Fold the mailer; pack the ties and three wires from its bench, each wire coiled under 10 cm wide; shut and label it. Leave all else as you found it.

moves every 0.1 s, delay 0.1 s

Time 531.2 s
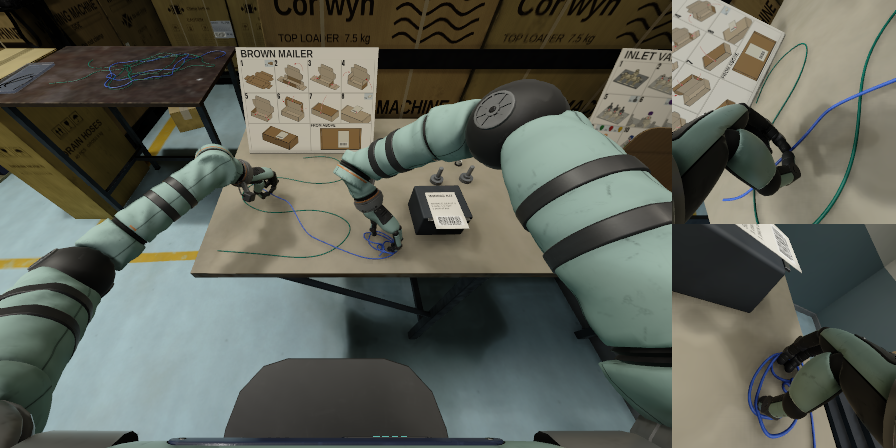C553 R528628334500600500580500441043t513511604i518566605m503566605e547535310 L451626372500600505445505417000t515469591i516457592m505462554e400583288 E500549

R500499500500444500500t499498501 L512499493
R501499500500445500500 L512499492499500500500
R501499499500445500500i500500501 L512498492498500500500
R500499498500445500500 L512498492498499500500
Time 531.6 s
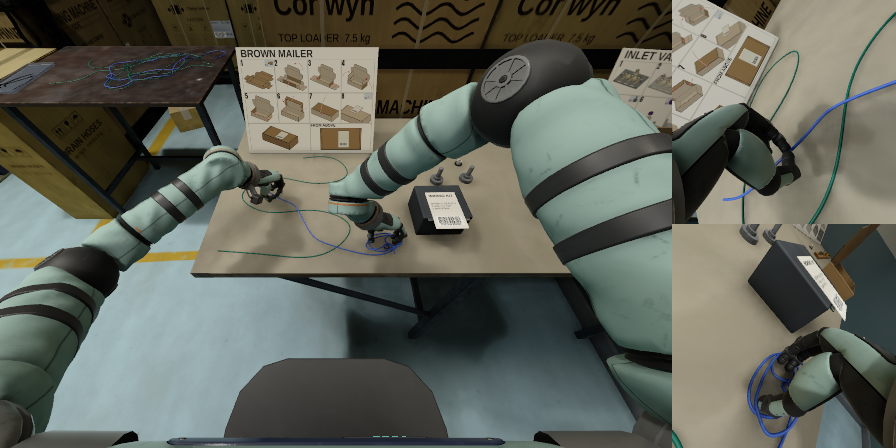C553 R528627335500600500598500521043t513512605i518567605m503567605e544526308 L456626369500600503445503417000t515469591i516457592m505462554e401584288 E500549

R501500498500445500500m500502500e511487498 L512499492498499500500
R501500498500445500500 L512499493
R501500498500449500500t498498500m500501500 L511499494499500500500
R501500498500469500500 L507498495499500500500
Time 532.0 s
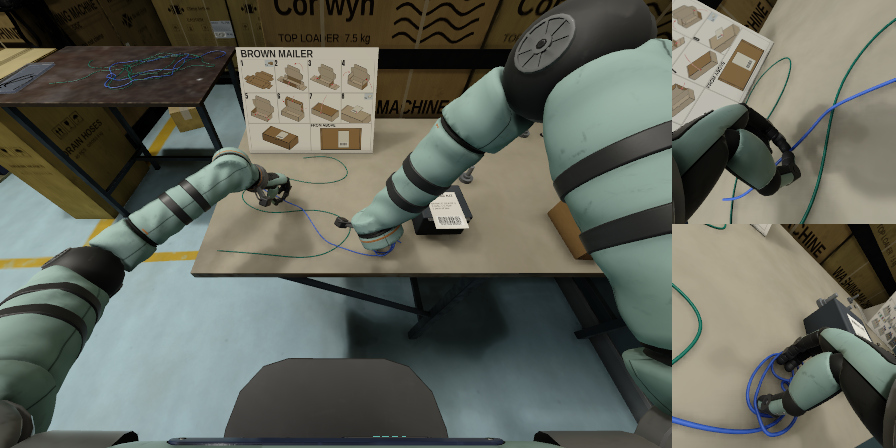C553 R527627334500600500550500586043t513512605i518567606m504568605e547518307 L461626366500600501446501416000t515469591i516457592m505462554e402584289 E500549

R501500499500489501500
hold
hold
hold
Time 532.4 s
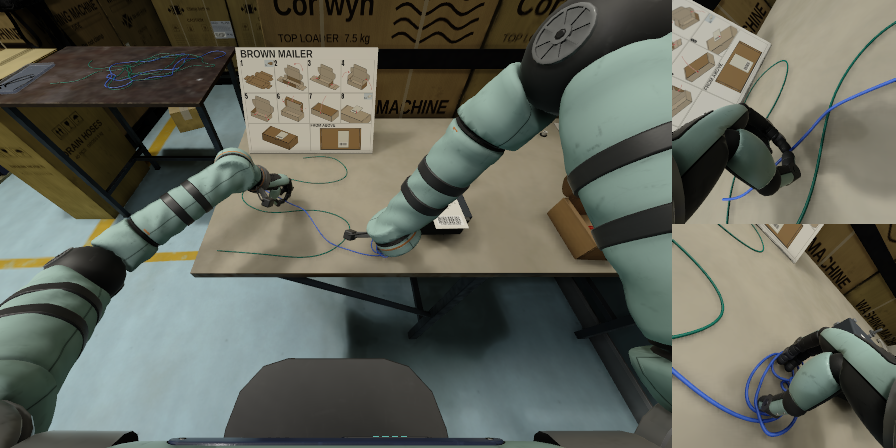C553 R527627334500600500533500594043t512512605i518567606m504567605e550517306 L462626366500600500446500416000t515469591i516457592m505462554e402584289 E500549

Rt499498499i500499499m500501500
R501499500501513500500t500504500i500495500m500495500
R501499501501533500500t501511498i500493499m500496499
R500497501500545500500t502522496i500486498m500493499
R500495499500548500500t503531491i499481495m500490498
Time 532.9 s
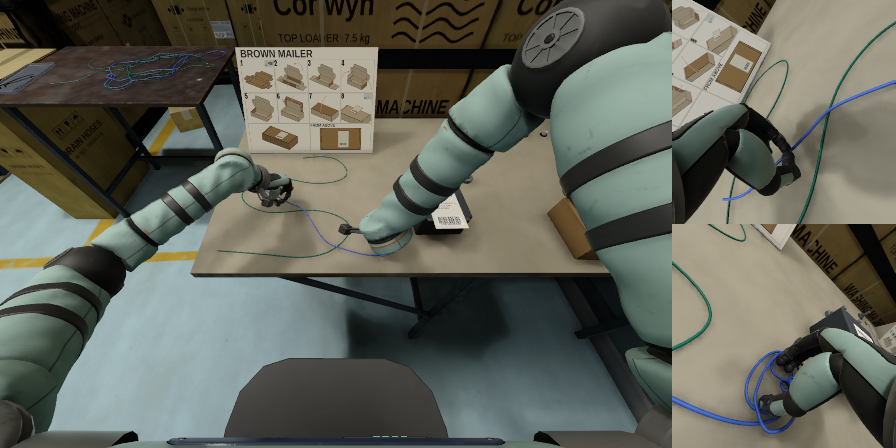C553 R527627334500600500553500585037t512515604i518563605m504564605e547518307 L461626366500600500446500416000t515469591i516457592m505462554e402584289 E500549

R500493498500544500500t503525491i499483495m500489497 L501499499
R501489499500536500500t499489503i500506502m500500501
R501482499500528500500i501511504m500503502
R501475499500522500500
